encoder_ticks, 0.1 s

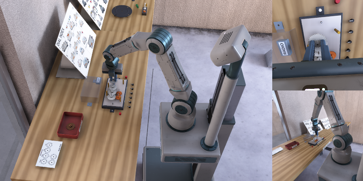R joints 20 20 -10 114 -2 44 -113, 443 -233 84, -2 -9 -100, -100 8 1, 14. Torso joints 486. Base. Camera 309 1080 1489, 0 -66 -75, -100 -2 2
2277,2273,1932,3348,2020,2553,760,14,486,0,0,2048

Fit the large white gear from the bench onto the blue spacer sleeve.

2277,2274,1932,3350,2021,2550,760,0,486,0,0,2048
